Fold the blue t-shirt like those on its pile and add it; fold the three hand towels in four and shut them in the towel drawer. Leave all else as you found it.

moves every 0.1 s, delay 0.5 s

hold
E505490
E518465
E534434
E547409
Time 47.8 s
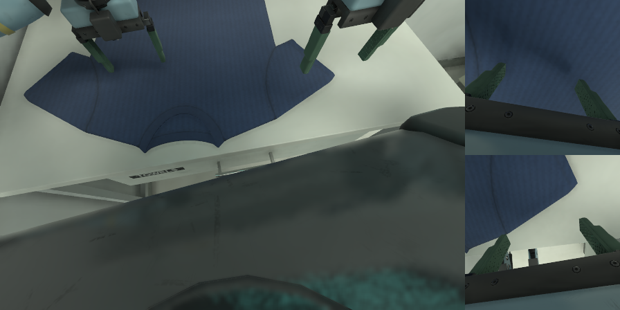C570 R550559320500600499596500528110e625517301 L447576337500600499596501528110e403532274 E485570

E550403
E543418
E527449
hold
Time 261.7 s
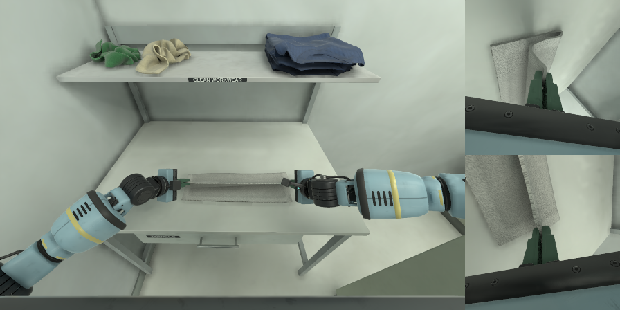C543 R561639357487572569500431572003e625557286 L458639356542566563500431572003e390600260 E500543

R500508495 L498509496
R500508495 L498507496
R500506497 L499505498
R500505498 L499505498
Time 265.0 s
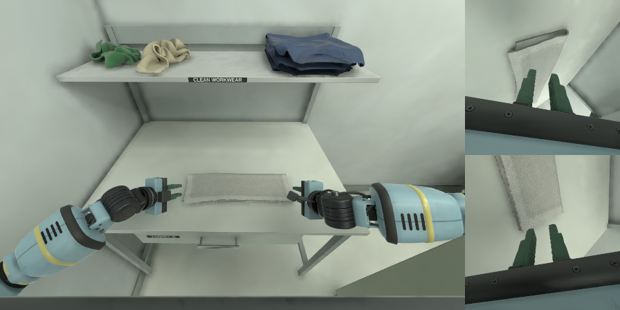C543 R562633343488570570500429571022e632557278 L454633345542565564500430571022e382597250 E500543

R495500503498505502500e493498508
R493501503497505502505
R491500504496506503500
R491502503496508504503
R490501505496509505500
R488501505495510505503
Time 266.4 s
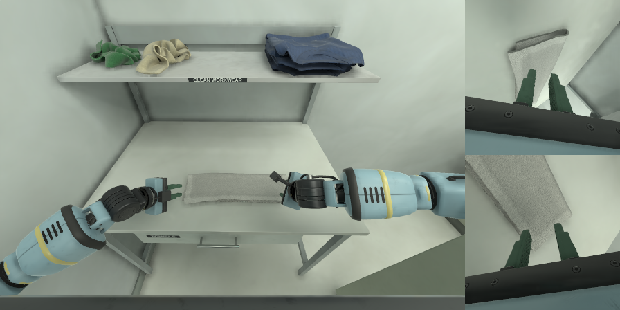C543 R550634348497581559535446576037e619559291 L454633345542565564500430571022e382597251 E500543

R481504507492515508500
R480504507492515508505
R480504507492515508500
R480503507493515507503
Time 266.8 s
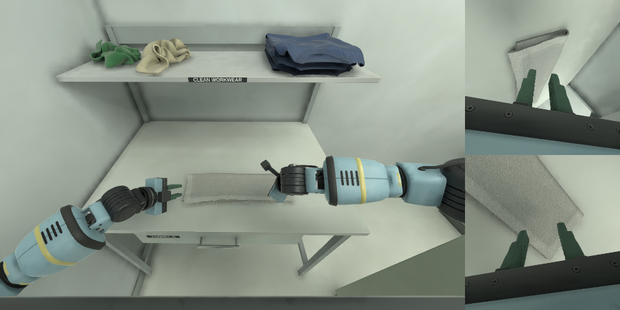C543 R542635351501587550557459571046e610560296 L454633345542565564500430571022e382597250 E500543

R480504506494515506500
R480505506495516505503
R482506507496516504500e475505506
R482508507496515504503e476505505
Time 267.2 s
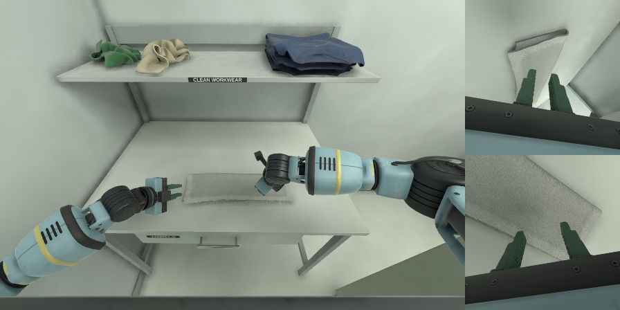C543 R533637354500593538576475560055e600564300 L454633345542565564500430571022e382597250 E500543

R483508506496515504500
R484509505496514504500
R485507505497512504500
R486507504497511503504
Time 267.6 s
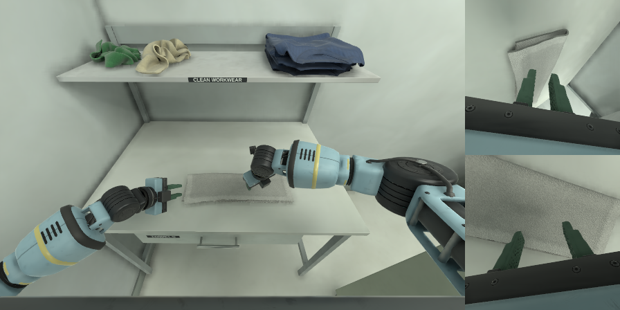C543 R524639357501596530590486541061e590567303 L454633345542565564500430571022e382597251 E500543

R487507504497510503500
R488506504498509503500
R490506503498508502500
R492505503498507502500
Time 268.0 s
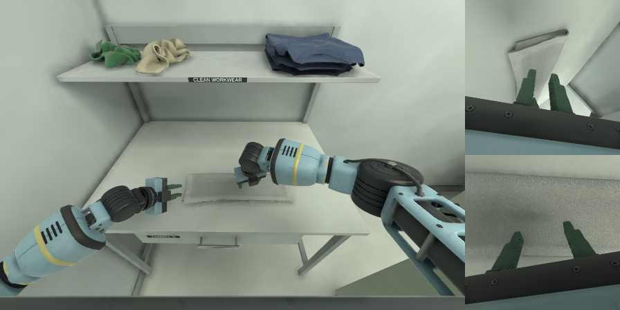C543 R517643359501597523598494521064e579571304 L454633345542565564500430571022e382597250 E500543

R493504502499506502500
R495503502500504501503
hold
hold
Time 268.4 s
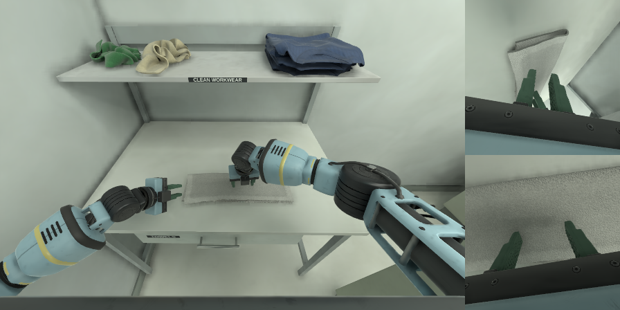C543 R512646361501598519600498507068e572573304 L454633345542565564500430571022e382597251 E500543

R500500500
hold
hold
hold
